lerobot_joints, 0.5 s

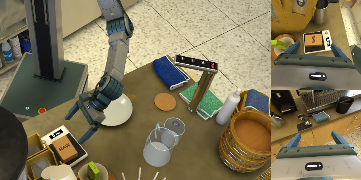R joints 14 13 92 42 -52 -31, 701 -251 168, 77 39 -50, 44 -90 -2, 110. L joints 15 30 84 -117 71 120, 640 370 126, 48 -50 -72, -78 -62 -9, 110. Torso joints 856. Camera 1280 550 1214, -63 1 -78, -15 98 13
{"right_j1.pos": 13.9, "right_j2.pos": 12.9, "right_j3.pos": 92.2, "right_j4.pos": 42.0, "right_j5.pos": -52.5, "right_j6.pos": -31.1, "right_grip.pos": 100, "left_j1.pos": 14.9, "left_j2.pos": 29.7, "left_j3.pos": 83.7, "left_j4.pos": -117.4, "left_j5.pos": 70.9, "left_j6.pos": 120.0, "left_grip.pos": 100, "t1.pos": 856.1}

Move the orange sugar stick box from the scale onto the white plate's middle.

{"right_j1.pos": 13.9, "right_j2.pos": 12.9, "right_j3.pos": 92.2, "right_j4.pos": 42.1, "right_j5.pos": -52.4, "right_j6.pos": -31.2, "right_grip.pos": 100, "left_j1.pos": 15.9, "left_j2.pos": 26.6, "left_j3.pos": 76.6, "left_j4.pos": -114.4, "left_j5.pos": 64.4, "left_j6.pos": 121.1, "left_grip.pos": 100, "t1.pos": 856.1}
